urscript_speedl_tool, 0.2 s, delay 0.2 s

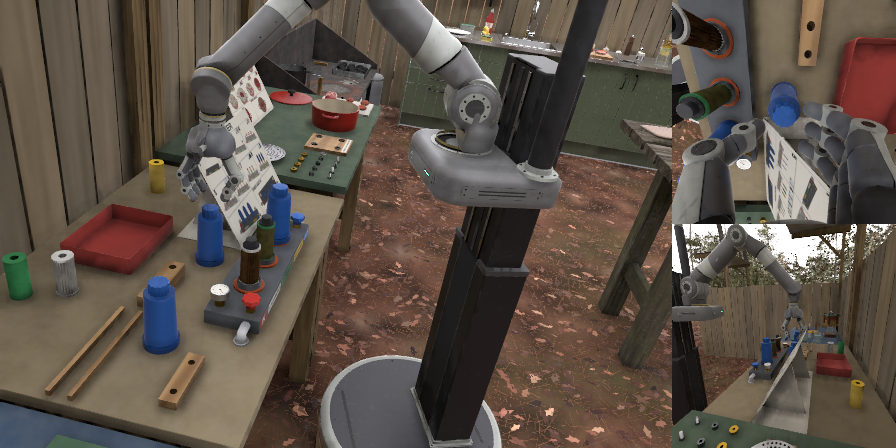R -240 609 1208, -1 100 0, -98 -1 21, 54, tips 0 -38 176, 30 33 177, 0 39 179, -30 33 177. Base. Camera 813, 6 48 87, 99 -12 0

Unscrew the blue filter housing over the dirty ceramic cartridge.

speedl(in_tool([-0.023, -0.030, -0.124, 0.00, -0.01, 1.52]), a=5)
rq_move(152)
set_thumb([0.000, 0.000, 0.000])
set_index([0.000, 0.000, 0.000])
set_middle([0.000, 0.000, 0.000])
set_ring([0.000, 0.006, 0.001])
set_base([0.000, 0.000, 0.00])
